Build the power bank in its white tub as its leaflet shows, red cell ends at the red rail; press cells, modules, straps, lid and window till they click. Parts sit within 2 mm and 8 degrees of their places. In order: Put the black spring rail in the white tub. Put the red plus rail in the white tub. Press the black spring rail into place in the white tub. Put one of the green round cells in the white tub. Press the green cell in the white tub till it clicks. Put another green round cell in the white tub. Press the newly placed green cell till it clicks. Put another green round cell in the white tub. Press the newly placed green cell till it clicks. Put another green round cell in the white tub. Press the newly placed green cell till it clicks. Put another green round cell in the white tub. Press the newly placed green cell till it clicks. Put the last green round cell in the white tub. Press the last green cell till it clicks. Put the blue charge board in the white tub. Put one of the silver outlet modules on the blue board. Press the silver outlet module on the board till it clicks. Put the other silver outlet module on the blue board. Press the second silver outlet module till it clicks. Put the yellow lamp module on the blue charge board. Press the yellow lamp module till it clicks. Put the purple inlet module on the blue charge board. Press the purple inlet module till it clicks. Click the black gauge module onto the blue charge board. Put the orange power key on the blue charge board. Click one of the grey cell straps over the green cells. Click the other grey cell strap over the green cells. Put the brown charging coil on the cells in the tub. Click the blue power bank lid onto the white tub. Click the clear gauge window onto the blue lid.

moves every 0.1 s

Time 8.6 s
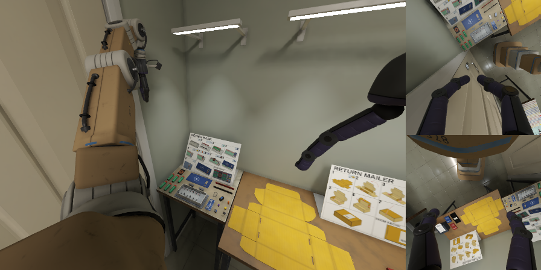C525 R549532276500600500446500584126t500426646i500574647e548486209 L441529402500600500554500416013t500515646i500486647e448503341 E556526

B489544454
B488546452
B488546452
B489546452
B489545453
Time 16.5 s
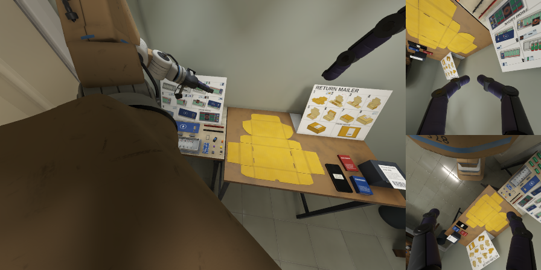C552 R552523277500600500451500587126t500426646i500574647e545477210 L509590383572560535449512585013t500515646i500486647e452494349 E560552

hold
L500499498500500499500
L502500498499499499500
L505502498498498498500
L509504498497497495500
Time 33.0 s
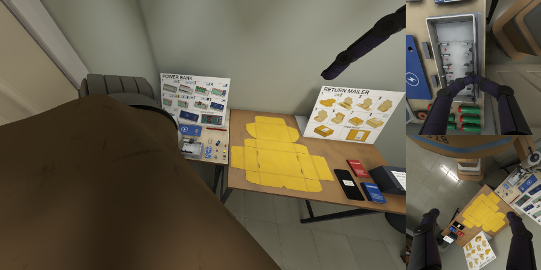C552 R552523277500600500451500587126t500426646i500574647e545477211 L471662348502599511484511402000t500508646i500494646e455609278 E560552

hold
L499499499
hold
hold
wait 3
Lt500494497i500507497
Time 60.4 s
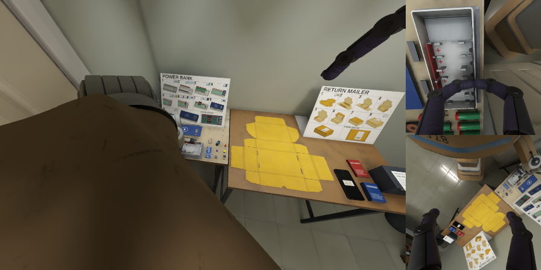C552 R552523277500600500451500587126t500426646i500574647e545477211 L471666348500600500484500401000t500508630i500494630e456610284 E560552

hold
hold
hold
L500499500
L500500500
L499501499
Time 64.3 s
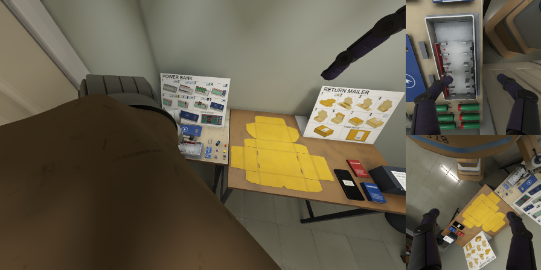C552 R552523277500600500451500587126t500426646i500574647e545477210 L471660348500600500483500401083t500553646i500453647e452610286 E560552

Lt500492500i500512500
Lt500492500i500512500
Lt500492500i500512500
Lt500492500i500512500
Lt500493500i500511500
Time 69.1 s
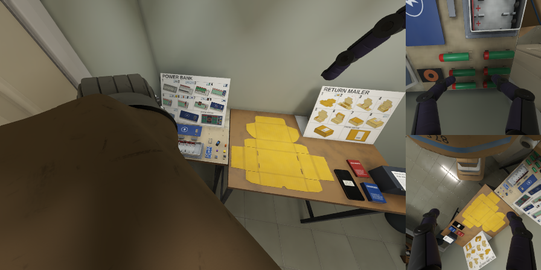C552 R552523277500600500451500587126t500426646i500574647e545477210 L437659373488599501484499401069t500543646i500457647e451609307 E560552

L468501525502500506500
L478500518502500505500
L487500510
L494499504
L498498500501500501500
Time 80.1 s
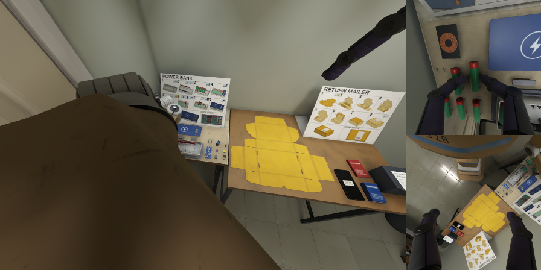C552 R552523277500600500451500587126t500426646i500574647e545477210 L447667382482598503597518483026t500521646i500479647e456607318 E560552

L500506498
hold
hold
Lt500496500i500505500
hold
Lt500495500i500505500
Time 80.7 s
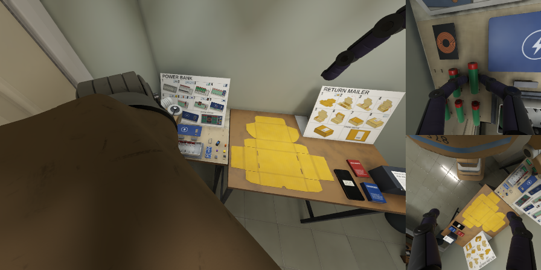C552 R552523277500600500451500587126t500426646i500574647e545477210 L447668382482598504597518483020t500518646i500482647e458607318 E560552

Lt500496500i500505500
Lt500498500i500504499
Lt500495498i500508497
Lt500492497i500512495
hold
Lt500491497i500512496
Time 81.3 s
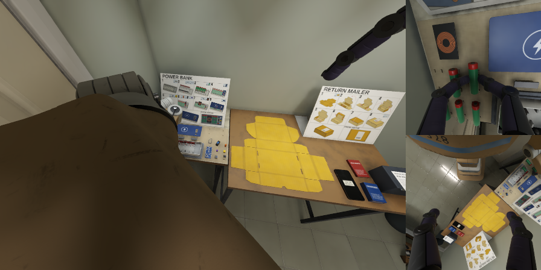C552 R552523277500600500451500587126t500426646i500574647e545477210 L447668382482598503597519483013t500516646i500486646e458607318 E560552

hold
hold
L499494499i500512495
L499489499
L500482499
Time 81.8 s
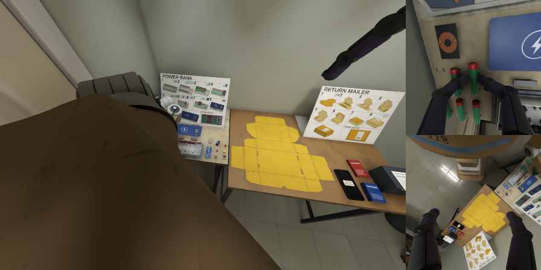C552 R552523277500600500451500587126t500426646i500574647e545477210 L447666382482598504597519483013t500515646i500486646e456607318 E560552

L502476497
L511478485
L521485472
L527493464499499500500
L530498461
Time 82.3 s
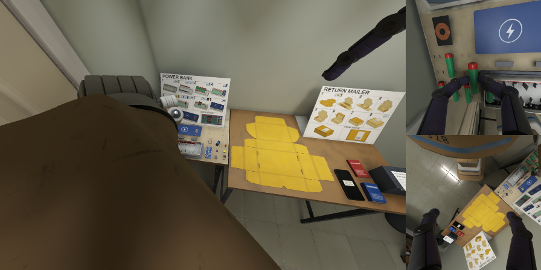C552 R552523277500600500451500587126t500426646i500574647e545477210 L455658372481598504597520483013t500515646i500486646e441603315 E560552

L526501466
L521502473
L515501480
L509499487500499499500
hold
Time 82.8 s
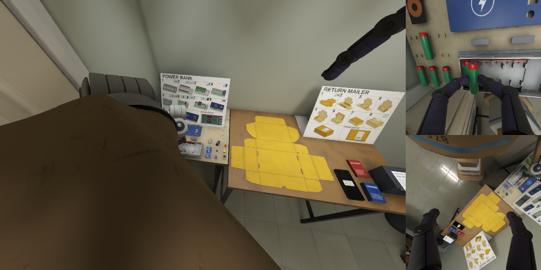C552 R552523277500600500451500587126t500426646i500574647e545477210 L465659359481598504597519484013t500515646i500486646e436602312 E560552

hold
hold
L500499498
hold
hold
L500498499
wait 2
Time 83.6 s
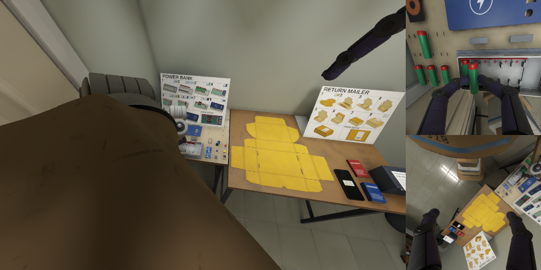C552 R552523277500600500451500587126t500426646i500574647e545477210 L465659359481598503597519484013t500515646i500486646e437602311 E560552

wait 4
L500500499499500500500
L500502499
L500504499
L500506498
L500506498
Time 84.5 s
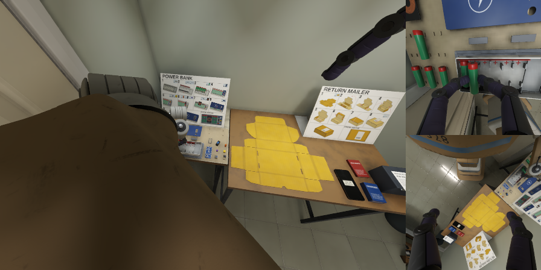C552 R552523277500600500451500587126t500426646i500574647e545477210 L465661359481598502597519484013t500515646i500486646e439604310 E560552

L499505499500500501500t500494498i500509497
Lt500498499i500503499
L500499499t500501500i500499500
Lt500503500i500497500
hold
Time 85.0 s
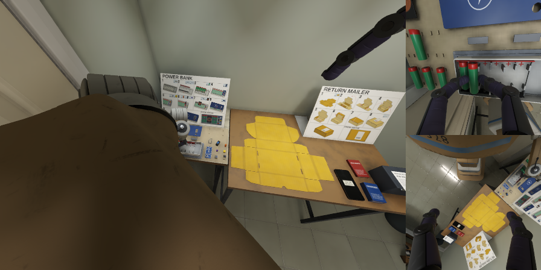C552 R552523277500600500451500587126t500426646i500574647e545477210 L465664359481598502597520484016t500517646i500484647e440604310 E560552

Lt500501500
hold
Li500499500
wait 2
L500496499t500501500
L500494499
L500493498
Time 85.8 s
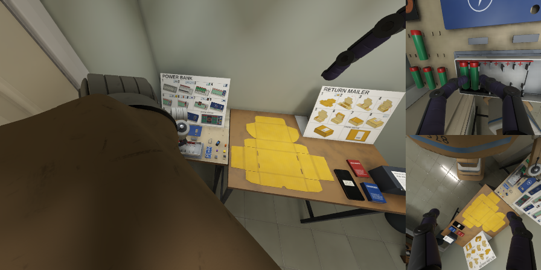C552 R552523277500600500451500587126t500426646i500574647e545477210 L465663359481598502597520484020t500519646i500482647e439604310 E560552

L500493498
hold
hold
Lt500495500i500505500
hold
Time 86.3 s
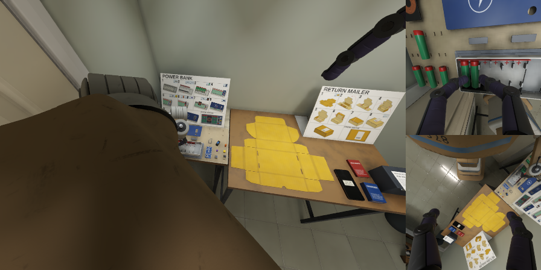C552 R552523277500600500451500587126t500426646i500574647e545477210 L465661359481598502597520484018t500518646i500483647e438603311 E560552

Lt500495500i500505500
Lt500495500i500505500
Lt500495500i500505500
Lt500495500i500505500
Lt500495500i500506500
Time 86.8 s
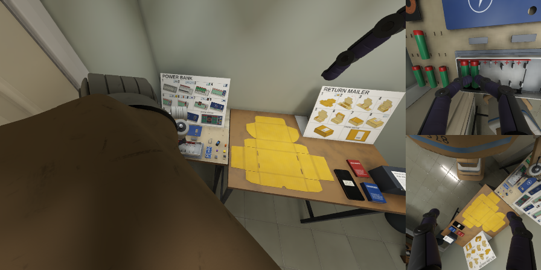C552 R552523277500600500451500587126t500426646i500574647e545477210 L465661359481598502597520484002t500509646i500491647e438603311 E560552

Lt500495500i500505500
L499498499500500499500t500494498i500510496
L499501499500500493500t500485492i500523487
L499505499500500489500t500490495i500516492e522514475
L498507497500500493500t500497499i500505498e522513478
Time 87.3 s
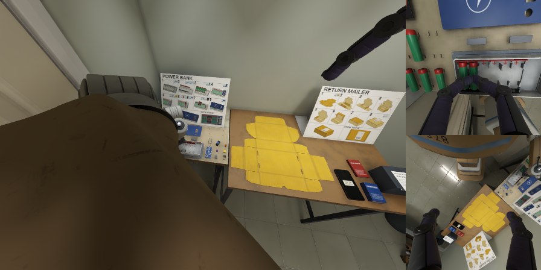C552 R552523277500600500451500587126t500426646i500574647e545477210 L465663359491600501598509484000t500506646i500494646e443606305 E560552

L499507497500500498500t500498499
L500509498t500495498i500509497
L500511498i500509497
L500511498
Lt500494498i500510497
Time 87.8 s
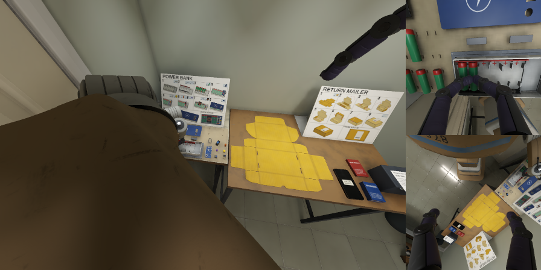C551 R552523277500600500451500587126t500426646i500574647e545478212 L465664360491600502598509484000t500505645i500493645e446608305 E560552

hold
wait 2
L499508498t500497499i500509498
L499504498t500505500i500500501
L499497498t500513501i500490501
L497489500t500515501i500486501
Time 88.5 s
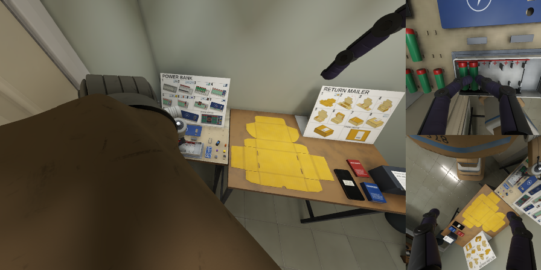C552 R552523277500600500451500587126t500426646i500574647e545477211 L464663359491600501598509484009t500514646i500488646e445607303 E560552

L484483510501500501500i500487501
L469483521501500503500i500493501
L459491528501500504500
L455499532501500505500
L460502530501500505500
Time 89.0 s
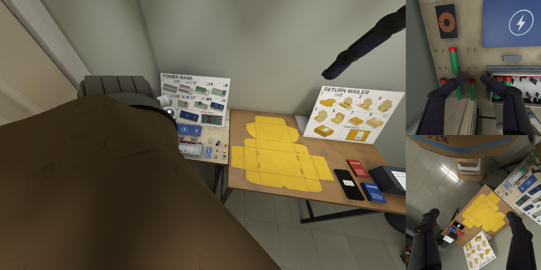C552 R552523277500600500451500587126t500426646i500574647e545477210 L448659372486599502598514484026t500521646i500479647e444606311 E560552

L466501526501500505500
L475500517501500504500
L485499509
L493499503
hold
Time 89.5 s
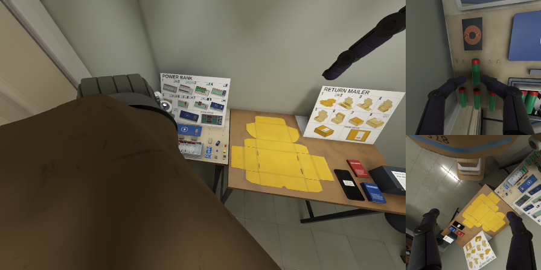C552 R552523277500600500451500587126t500426646i500574647e545477210 L436660380482598503597518484026t500521646i500479647e448605317 E560552

hold
hold
hold
L500502499
L499506498
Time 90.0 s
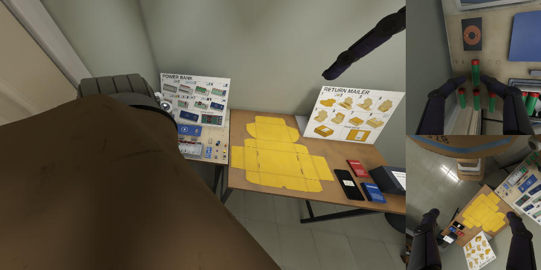C552 R552523277500600500451500587126t500426646i500574647e545477210 L436661380482598503597518484026t500521646i500479647e449605317 E560552

L499510498500501501500
L499512498
L499513499
L500511498
L500506498501501500500
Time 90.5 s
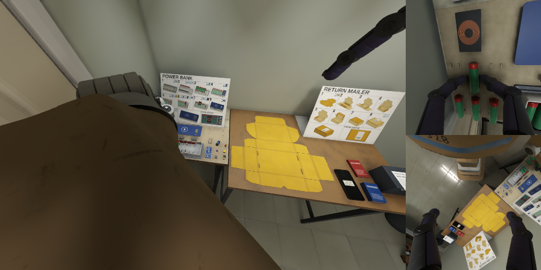C552 R552523277500600500451500587126t500426646i500574647e545477210 L436668380481598503597519483026t500521646i500479647e455607316 E560552

hold
hold
Lt500495500i500506500
hold
Lt500495500i500506500
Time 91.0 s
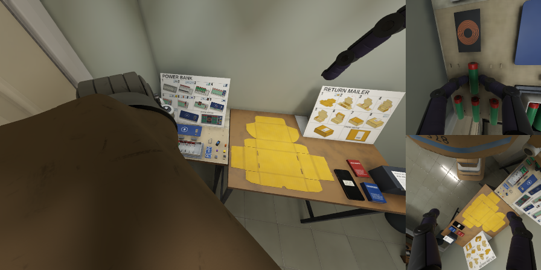C552 R552523277500600500451500587126t500426646i500574647e545477210 L436668380481598503597519483017t500517646i500483647e456607316 E560552

Li500503499
Lt500496498i500507497
Lt500492497i500512495
Lt500491496i500512495
hold
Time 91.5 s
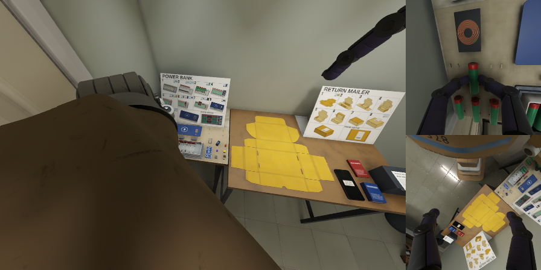C552 R552523277500600500451500587126t500426646i500574647e545477210 L436668380481598503597519483013t500515645i500486646e456607316 E560552

Li500512496
Lt500492497
hold
hold
L500494499
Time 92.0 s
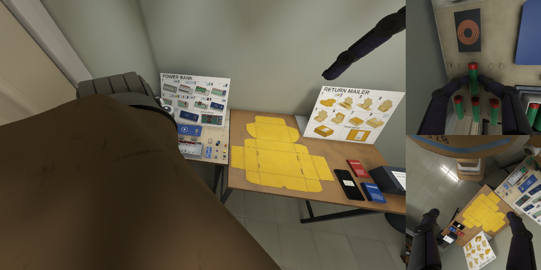C552 R552523277500600500451500587126t500426646i500574647e545477210 L436668380481598503597519483013t500515645i500486646e456607316 E560552

L500489499
L499482499
L503476497
L519477488
L537482476
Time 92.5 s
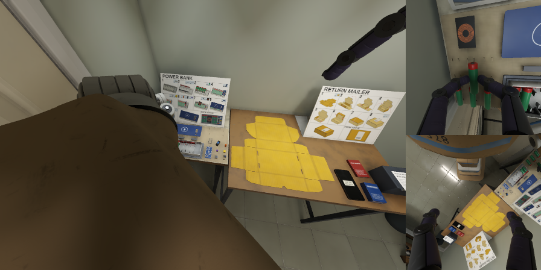C552 R552523277500600500451500587126t500426646i500574647e545477210 L442658377481598504596520483013t500515645i500486646e446605314 E560552

L549491467500499499500
L554499463
L550503467499499499500
L544503471
L531501479
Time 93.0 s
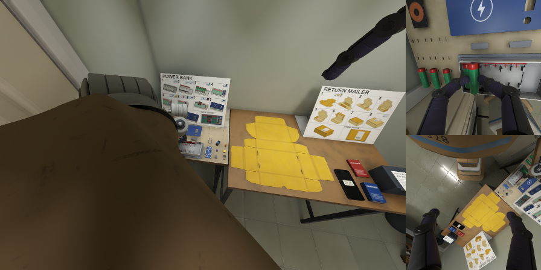C552 R552523277500600500451500587126t500426646i500574647e545477210 L467659360480598504597520484013t500515645i500486646e438603312 E560552

L520500486
L509499494
L503499497
hold
L500498499
hold
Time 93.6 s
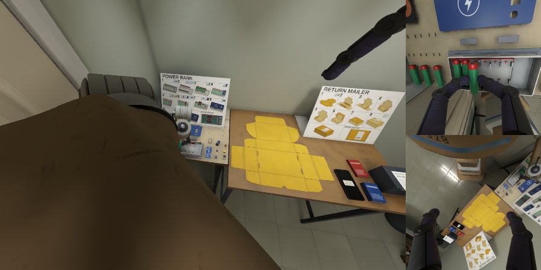C552 R552523277500600500451500587126t500426646i500574647e545477210 L470659358481598503597519484013t500515645i500486646e438603313 E560552

hold
hold
L500500499499500500500
L500502499
L500505499
L499506499
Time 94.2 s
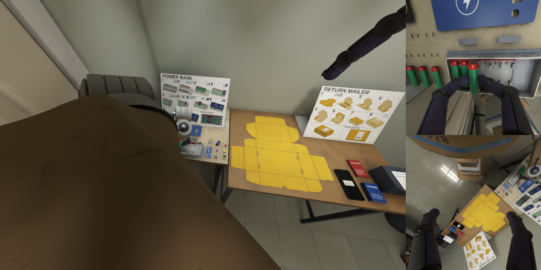C552 R552523277500600500451500587126t500426646i500574647e545477210 L471661358481598502597519484013t500515645i500486646e440604312 E560552

L499506498
L500505499t500494498i500509496
L500502499t500498499i500503499
L500499499500500500500t500501500i500499500
Lt500503500i500498500
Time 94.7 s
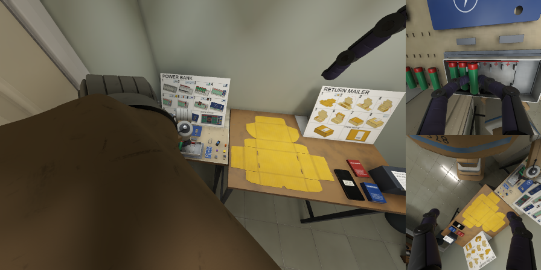C552 R552523277500600500451500587126t500426646i500574647e545477210 L470664358481598502597519484016t500517646i500485647e442605310 E560552

Lt500502500
Lt500501500i500498500
Li500498500
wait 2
L499496499
L499494498
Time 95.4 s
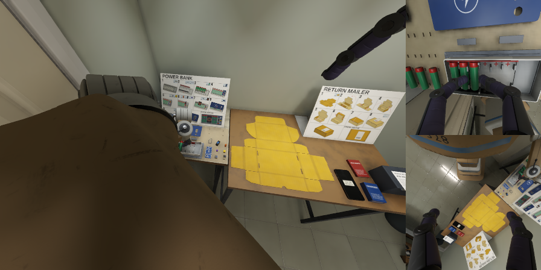C552 R552523277500600500451500587126t500426646i500574647e545477210 L470663358481598502597519484019t500518645i500482647e442605311 E560552

L500493498
L500493498
L500495499t500501501
hold
hold
Lt500494500i500505500
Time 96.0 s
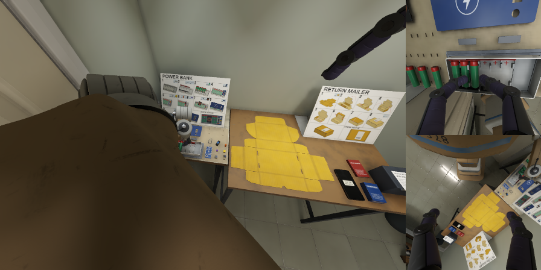C552 R552523277500600500451500587126t500426646i500574647e545477210 L471661358481598502597519484020t500519646i500482647e440604312 E560552

hold
Lt500494500i500505500
Lt500494500i500505500
Lt500494500i500505500
Lt500494500i500505500
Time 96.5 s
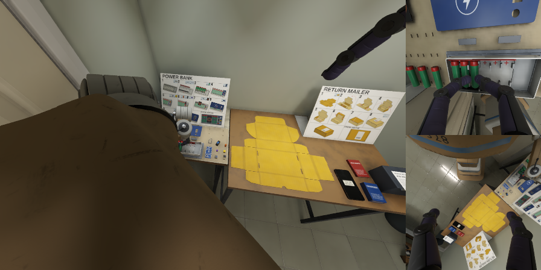C552 R552523277500600500451500587126t500426646i500574647e545477210 L471661358481598502597519484003t500509646i500489647e440604312 E560552

L499499498500500499500t500495500i500505500
L499501499500500494500t500499499i500502499
L498504499500500490500t500492496i500511495
L498507497500500493500t500484491i500524487
L500508497t500482490i500526485
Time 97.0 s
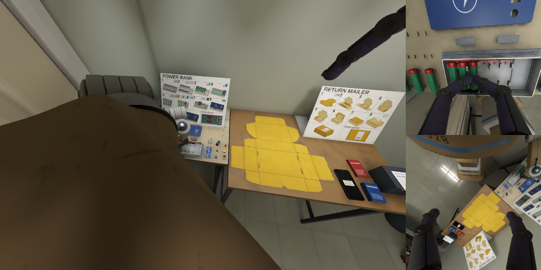C552 R552523277500600500451500587126t500426646i500574647e545477210 L470663358492600501598508484000t500505645i500493646e445607305 E560552

L500508498t500488494i500518491
L500511499t500492497i500512495
Lt500495498i500509497
L499511499
hold
Lt500496499
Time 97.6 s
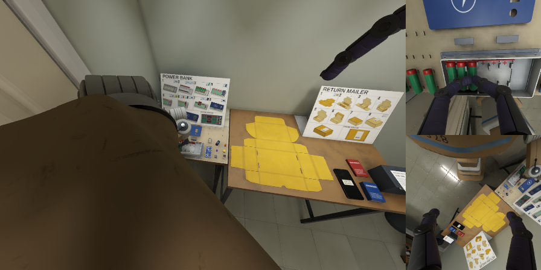C551 R552523277500600500451500587126t500426646i500574647e545478212 L470664359491600502598509484000t500504644i500491645e446608306 E560552

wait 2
L498508499t500498500i500508499
L498504499t500506501i500501500e501500501
L499497499t500514501i500491501
L496488499t500516501i500487502
L479482499
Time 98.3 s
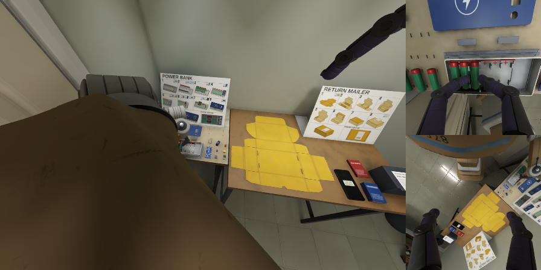C552 R552523277500600500451500587126t500426646i500574647e545477210 L468661358491600501598509484019t500519646i500483646e443606306 E560552

L459483498e486496486
L446491499e496501479
L441499500i500499500e504504484
L446503500500501501500e507504492
L455503501
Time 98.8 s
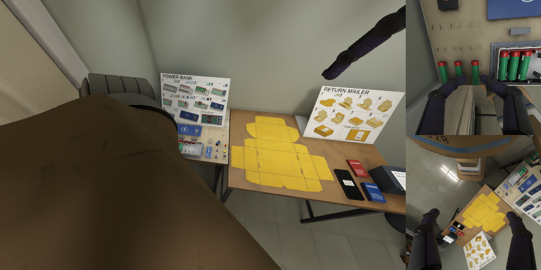C552 R552523277500600500451500587126t500426646i500574647e545477210 L440659359492600501598508483026t500522646i500479647e441606299 E560552

L467502501
L481501499
L491500499
L497499499
hold
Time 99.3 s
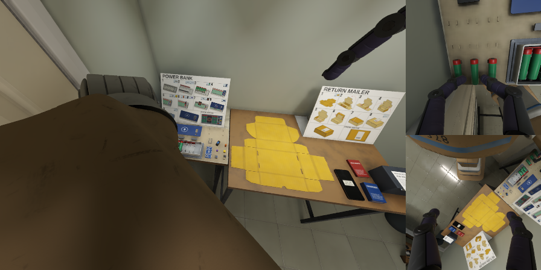C552 R552523277500600500451500587126t500426646i500574647e545477210 L433660359492600501598508483026t500522646i500479647e443607299 E560552

hold
hold
L500502499
L500505498
L500510498500499500500
L500513499500498500500
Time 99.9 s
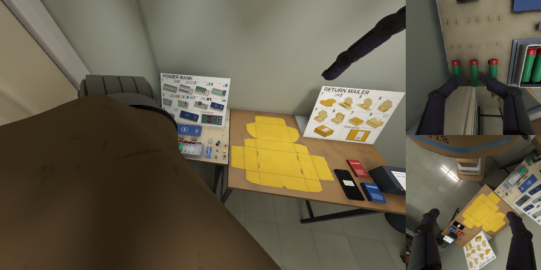C552 R552523277500600500451500587126t500426646i500574647e545477210 L432663360491600501598509483026t500522646i500479647e446608299 E560552

L500513498
L500512498
L500507498
hold
hold
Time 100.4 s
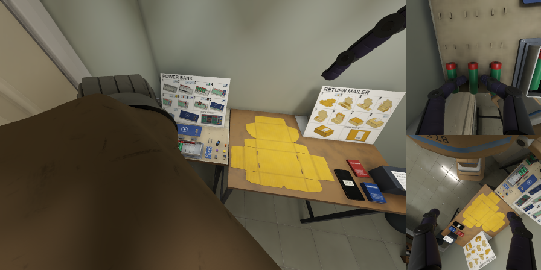C552 R552523277500600500451500587126t500426646i500574647e545477210 L432668359491600501598509484026t500522646i500479647e452610300 E560552

L500498499t500495500i500506500
hold
Lt500495500i500506500
Lt500498500i500503499
Lt500496498i500507497
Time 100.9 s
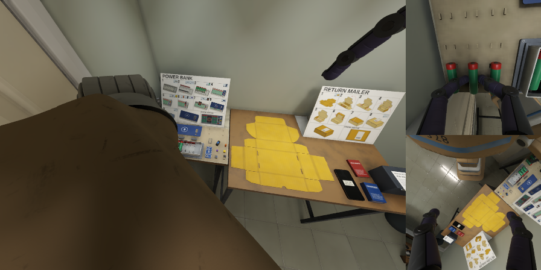C552 R552523277500600500451500587126t500426646i500574647e545477210 L433668359491600501598509484016t500517646i500484647e452610300 E560552

Lt500493497i500512495
Lt500491497i500513495
hold
Lt500492497
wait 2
L499494499
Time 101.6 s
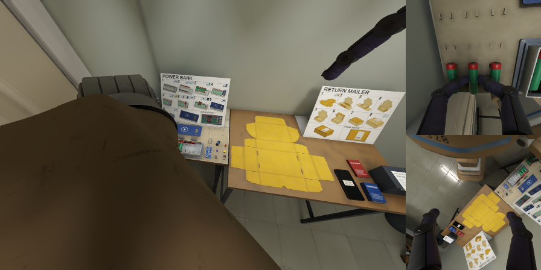C552 R552523277500600500451500587126t500426646i500574647e545477210 L433668359491600501598509484013t500515646i500486646e452610300 E560552

L499489499
L499482499
L503476499
L518477498501500500500
L536482498501500501500
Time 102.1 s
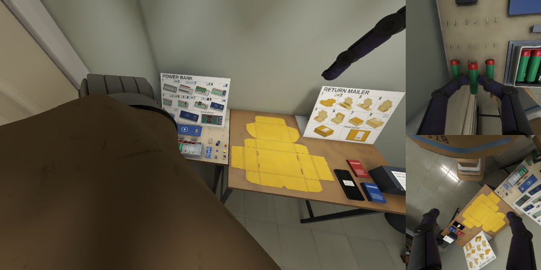C552 R552523277500600500451500587126t500426646i500574647e545477210 L436659359491600502598510485013t500515646i500486646e441607298 E560552

L548491497500500503500
L553498496500500503500
L554501496500500503500
L552502497501500502500
L545501497501501502500e509500525
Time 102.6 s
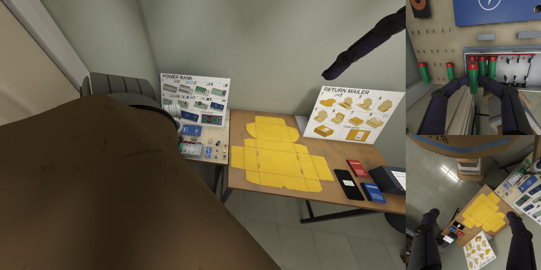C552 R552523277500600500451500587126t500426646i500574647e545477210 L463658357483599502597517484013t500515646i500486646e437603307 E560552

L538500498e512500523
L527500498500500500500e512501515
L516499499e509502507
L507498499501500500500e505502502
L502498499e503501500
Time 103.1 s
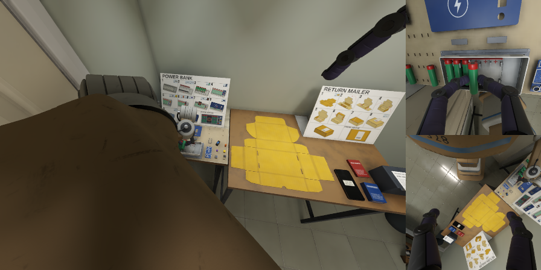C552 R552523277500600500451500587126t500426646i500574647e545477210 L476659357481598503597520484013t500515646i500486646e440603314 E560552

L500498499500500499500
L500498499
hold
hold
hold
L499500499499500501500
